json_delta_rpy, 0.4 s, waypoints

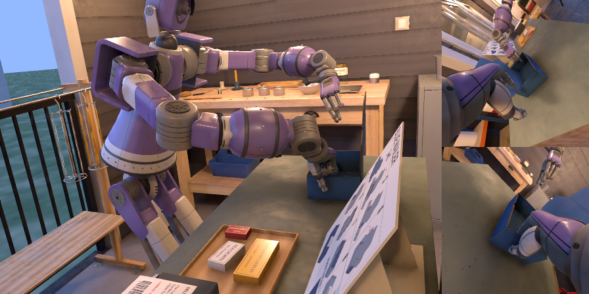R 569 -109 42, 17 13 -98, 0 99 13, 1, tips 15 35 124, 16 58 124, 7 45 62, -10 43 56. L 553 209 151, 38 -13 -92, -4 99 -15, 37, tips 15 -11 124, 15 -83 126, 7 -43 74, -10 -41 66. Base. Camera 763 -1093 468, -43 86 -28, 90 41 -11

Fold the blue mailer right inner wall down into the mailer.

{"right": {"position": {"x": 0.0, "y": 0.0, "z": 1.0}, "rotation": {"roll": 0.1, "pitch": 0.0, "yaw": 0.0}, "grip": 0.13, "thumb": {"thumb_x": -0.1, "thumb_y": -10.6, "thumb_z": 0.0}, "index": {"index_x": -0.9, "index_y": 9.5, "index_z": 0.9}, "middle": {"middle_x": 0.0, "middle_y": -0.1, "middle_z": 3.2}, "ring": {"ring_x": 0.0, "ring_y": -2.0, "ring_z": 4.0}}, "left": {"position": {"x": 0.0, "y": 0.0, "z": -0.1}, "thumb": {"thumb_x": -0.1, "thumb_y": 0.3, "thumb_z": 0.0}, "index": {"index_x": -0.1, "index_y": -0.2, "index_z": 0.0}, "middle": {"middle_x": 0.0, "middle_y": 0.0, "middle_z": 0.1}, "ring": {"ring_x": 0.0, "ring_y": 0.0, "ring_z": 0.1}}}
